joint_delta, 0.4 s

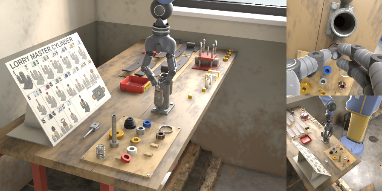R joints 114 27 -121 106 -66 15 -3, 745 -113 137, 0 -1 -100, -98 18 0, 9, tips 0 -17 177, 15 15 178, -15 15 178. Torso joints 685. Base. Camera 775 1106 629, 2 -91 -41, -100 -3 2

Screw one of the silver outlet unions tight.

R471514543498460482952501t500499500i500500500m500500500 T499 B500500500
